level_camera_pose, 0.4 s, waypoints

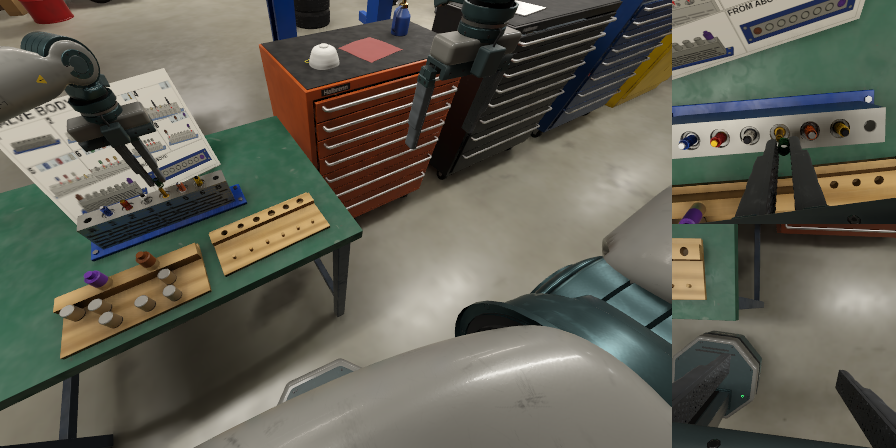R 211 296 446, 0 100 0, 92 0 39, 128. L -445 430 458, 1 100 0, 84 0 54, 14. Base. Camera 583, 0 80 59, 100 0 0
R553574362500600500592500539128 L389608364501600500584500554014 B500500500

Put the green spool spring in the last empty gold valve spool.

L387609365500600500584500554000
